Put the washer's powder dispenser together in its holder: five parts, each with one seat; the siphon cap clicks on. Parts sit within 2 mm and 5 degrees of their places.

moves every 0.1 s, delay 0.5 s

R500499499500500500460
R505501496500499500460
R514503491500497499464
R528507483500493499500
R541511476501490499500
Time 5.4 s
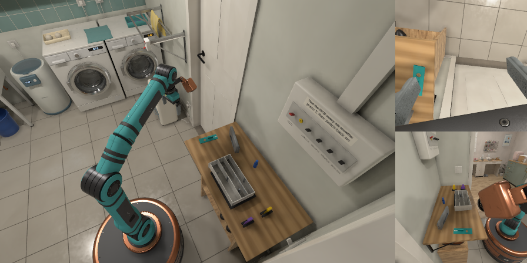C552 R464708452500600500429500571110

R551514471500488498500
R556515468500487498500
R557515468500487497500
R558516467500486497500
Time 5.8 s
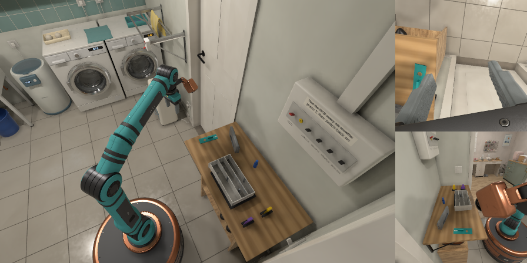C552 R466709451500600500428501569059

R557515467500487497500
R557516467500486497500
R557516468500487497500
R558516468499486497500
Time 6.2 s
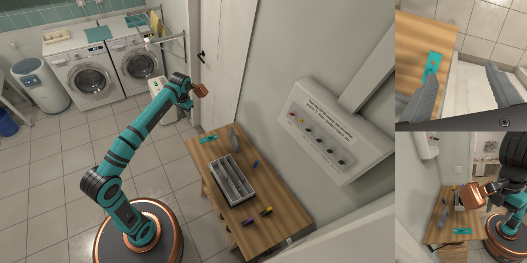C552 R486715440502600500417501556060

R558516468499487497500
R558515468499486497500
R557515468499487497500
R557515468499486497500
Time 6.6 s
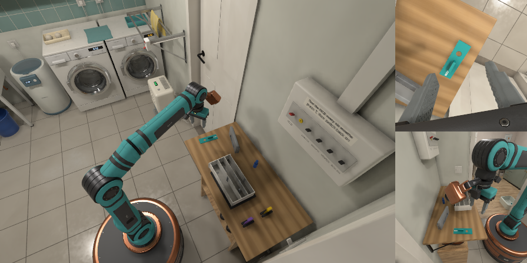C552 R504720431504600501410503544060

R557516468499487497500
R557516468499486497500
R557516468499487497500
R556515468499487497500
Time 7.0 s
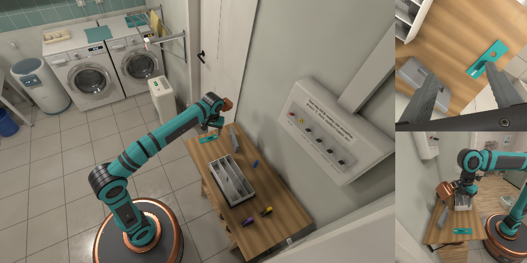C552 R524726420507600502404506529060

R556516468499487497500
R556515469498486497500
R556515470498487497500
R555515470498487497500
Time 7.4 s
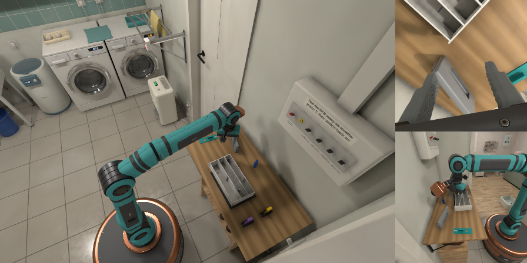C552 R547732408509600502401509511060

R547513474499489498500
R536510479499491498500
R521505487
R510501494
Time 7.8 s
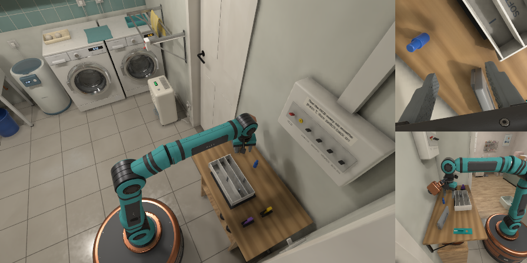C552 R564737398511599503401511496060

R502499498
hold
hold
hold
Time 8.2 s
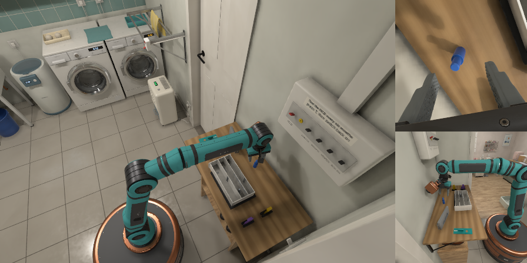C552 R581743389513599503402513483060

hold
R498498500
R497497501
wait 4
R498507504500499500500
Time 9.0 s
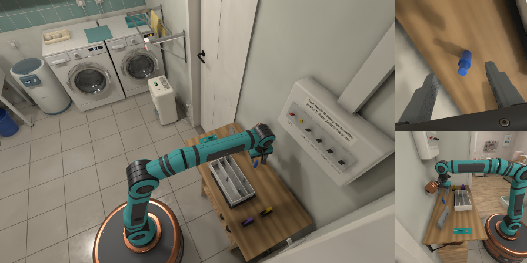C552 R582743389514599503402514483060

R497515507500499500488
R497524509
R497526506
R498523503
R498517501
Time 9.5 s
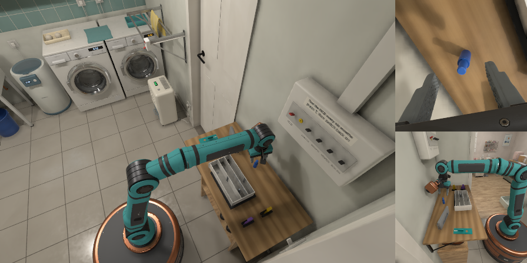C552 R582742389514599503402514483060

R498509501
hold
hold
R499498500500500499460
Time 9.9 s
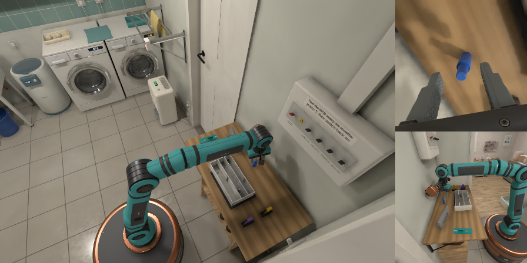C552 R581749391513599503403514482048

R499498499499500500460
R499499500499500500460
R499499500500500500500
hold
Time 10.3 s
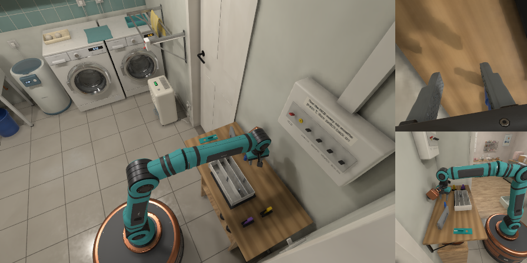C552 R581755392513599503403514482048

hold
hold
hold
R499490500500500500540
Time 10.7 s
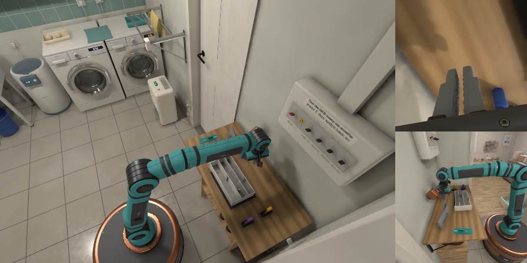C552 R581754392514599502403514482000

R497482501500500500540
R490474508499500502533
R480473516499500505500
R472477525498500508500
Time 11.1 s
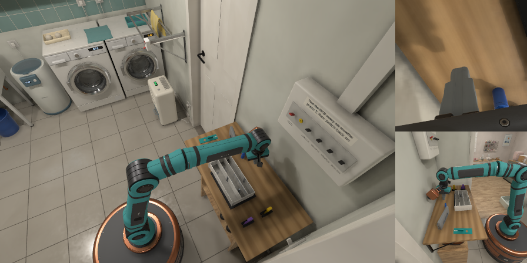C552 R581755392514599503403514482000

R468483529498500509500
R471490526498500509500
R477494520499500507500
R487496511
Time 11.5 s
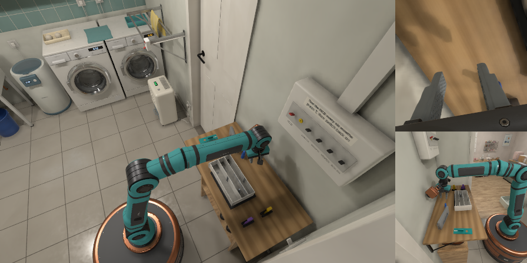C552 R579749393513599502403513482041

hold
hold
R498499500
hold
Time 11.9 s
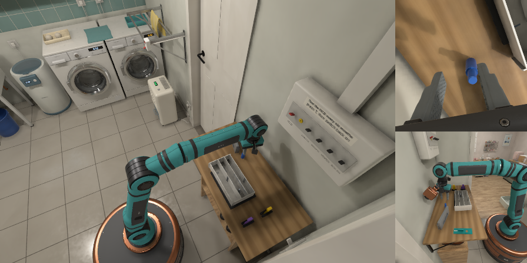C552 R570744402503600500402503482041

R498500501
R497506505
R496513510500500500488
R496521511
R497525508
R498523503
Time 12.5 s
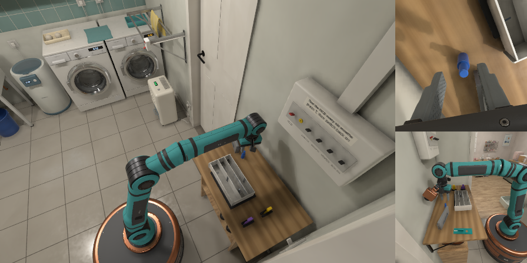C552 R568743404500600500402500482041

R498517501
R498509500
hold
hold
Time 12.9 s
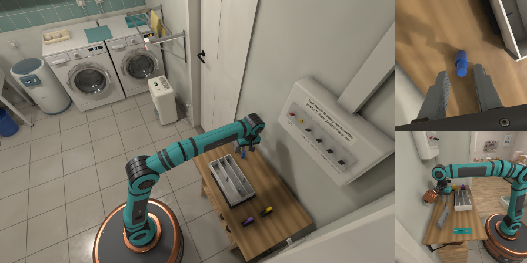C552 R567747407500600500402500481029

R499498500501500500471
hold
R499499500
hold
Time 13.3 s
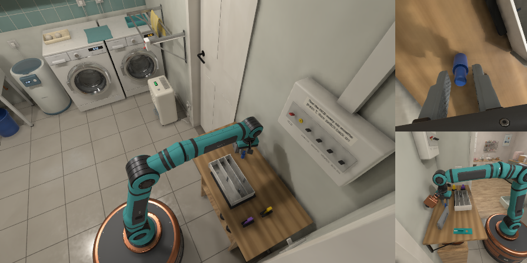C552 R567754407500600500402500482029

hold
hold
R498488500
R498477498
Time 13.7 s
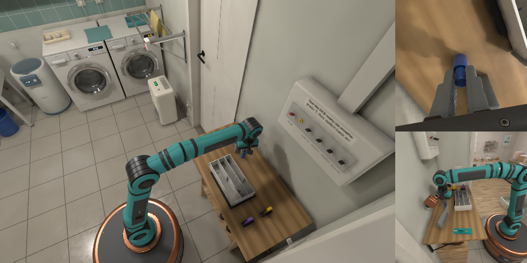C552 R567755407500600500402500482013

R497463493500502500500
R495457485500504500500
R492459471500508500500
R489467457499512500500
R486480445499515500500
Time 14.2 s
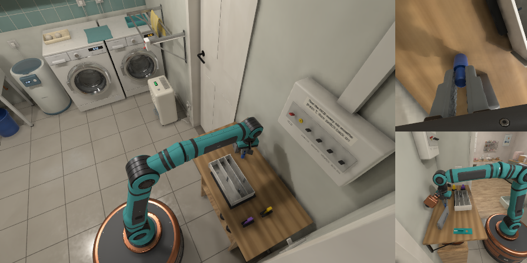C552 R567752407500600500402500482013

R484490439499517500500
R483497437500518500500
R483499437500518500500
R484500437499518499500
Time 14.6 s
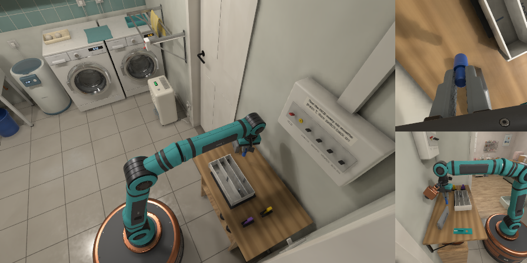C552 R565740401500600501401500487013

R484501438499517499500
R485503444499516500500
R487506453499513500500
R492513471499508500500
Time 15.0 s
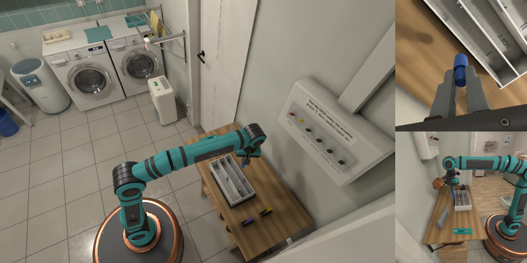C552 R560737378500600501401499511013

R496518486
R498514497
R499507499
hold
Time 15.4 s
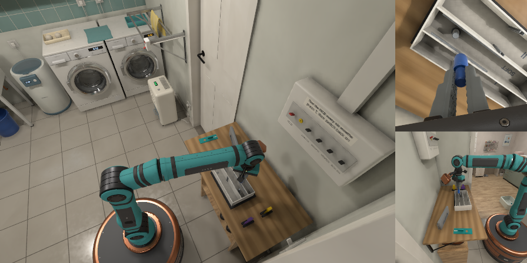C552 R555738359500600501404500528013

hold
hold
R499501500
R499504499
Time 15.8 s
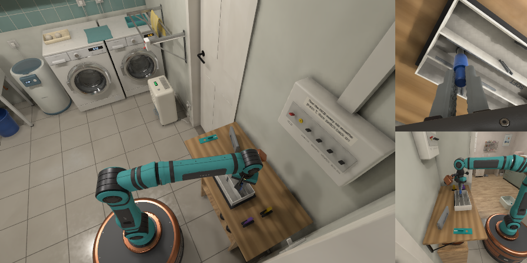C552 R554743354500600500406500533013

R499506499
R498506499
R498506500
R498506500
hold
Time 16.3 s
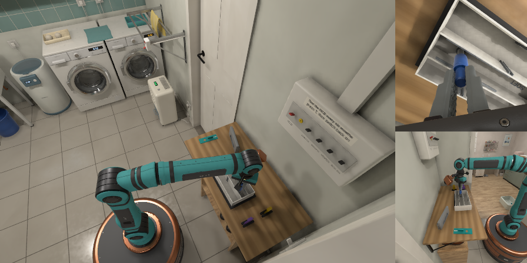C552 R554743354500600500406500533013

hold
hold
hold
R499506500
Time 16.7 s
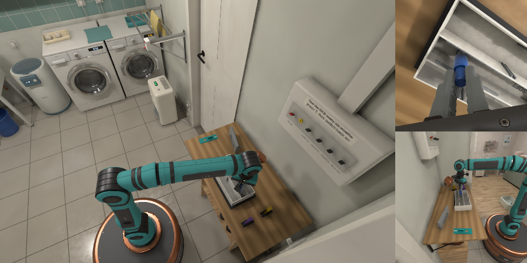C552 R554746354500600500406500533013

R499512500
R499516500
R498513500
R498510500
R498508500
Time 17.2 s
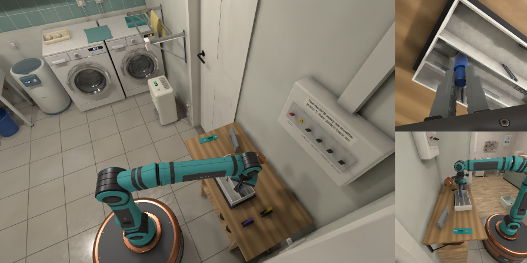C552 R554747354500600500406500533013

R499507500
R499506500
R499501500
R499496500
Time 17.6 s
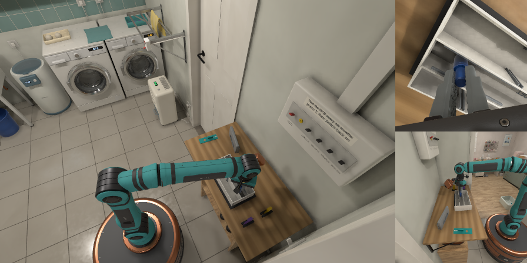C552 R555752354500600500406500533013

hold
R498495500
hold
hold
hold
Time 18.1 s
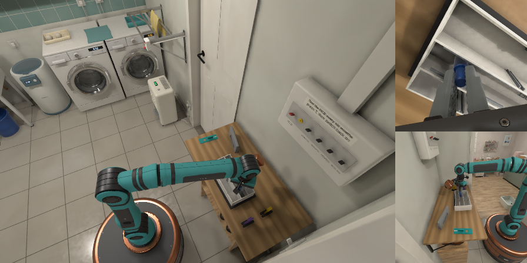C552 R554753354500600500406500533013

R499499500
R499500500
R499501500
R499500500500500500515
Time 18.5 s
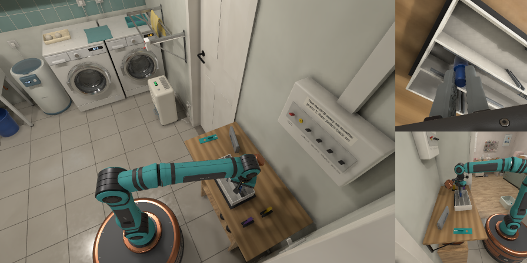C552 R554752354500600499406501533013

hold
hold
hold
hold
hold
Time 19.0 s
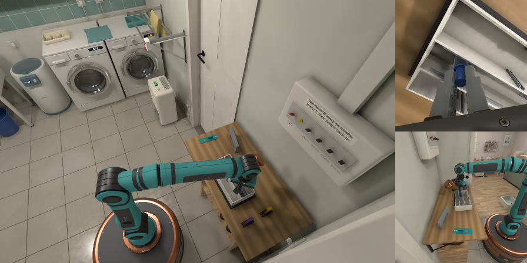C552 R554753354500600500405500533013

R498490500
R500480499500501500500
R506471493500506500500
R514470484500513500500
R525478472500522500500
R533487463500529500512
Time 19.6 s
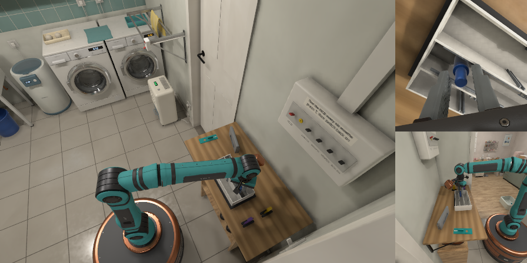C552 R554753354500600500406500533028

R539494457500534500500
R541497456500535500500
R539497458500533499500
R535497461499530499500
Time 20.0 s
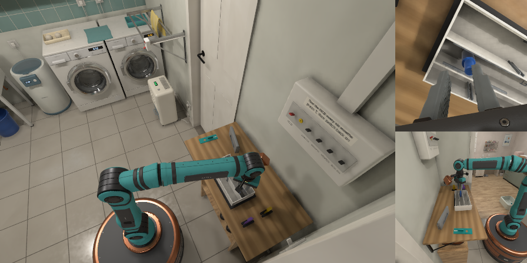C552 R558744350500600500409500541028

R527497469499524499500
R519498477499518500500
R510498488500510500500
hold
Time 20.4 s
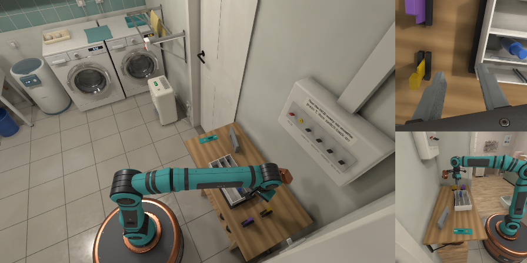C552 R571742336499600501432499573040

hold
hold
R504505502499500499500
R510512505499500499488
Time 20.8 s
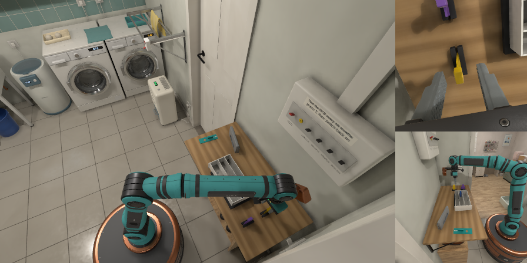C552 R581742325500600500456499590040

R512521506
R509525505
R504523502
R500517501
R499509500
